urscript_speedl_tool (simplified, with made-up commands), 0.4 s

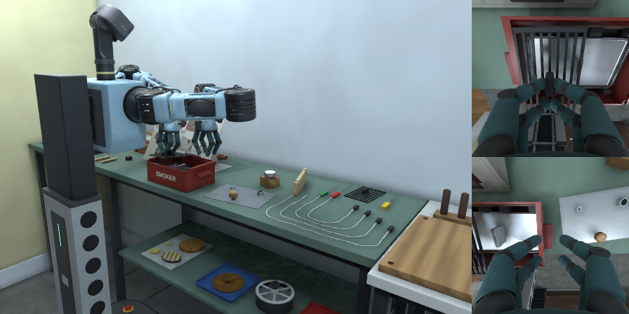R -109 351 1385, 0 100 -1, 78 -1 -63, 26, tips 18 -21 131, 19 21 131, -19 21 131, -19 -21 131. L -276 377 1485, -8 99 -11, 78 -1 -63, 5, tips 19 10 130, 19 -12 130, -19 -5 130, -19 5 130. Base. Camera 502, 0 26 97, 100 -1 0

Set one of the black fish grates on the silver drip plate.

right: speedl(in_tool([0.000, 0.000, 0.000, 0.00, 0.00, 0.00]), a=5)
right: rq_move(195)
right: set_thumb([0.000, 0.000, 0.000])
right: set_index([0.000, 0.000, 0.000])
right: set_middle([0.000, 0.000, 0.000])
right: set_ring([0.000, 0.000, 0.000])
left: speedl(in_tool([0.013, 0.000, 0.045, 0.00, 0.04, 0.00]), a=5)
left: rq_move(255)
left: set_thumb([0.000, 0.000, 0.000])
left: set_index([0.000, 0.000, 0.000])
left: set_middle([0.000, 0.000, 0.000])
left: set_ring([0.000, 0.000, 0.000])
set_base([0.000, 0.000, 0.000])
